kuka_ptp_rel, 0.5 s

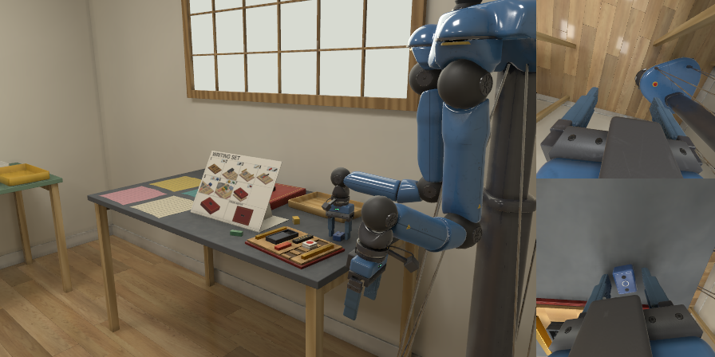R joints 20 -12 109 0 -97 95, 345 -312 20, 0 0 -100, -91 42 0, 56. L joints 43 -12 128 9 -113 -67, 305 377 124, 14 -8 -99, -47 -88 1, 94. Torso joints 738. Base. Camera 371 1326 654, 14 -96 -25, -99 -14 -2

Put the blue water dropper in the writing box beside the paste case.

R: GRIP(0.0)
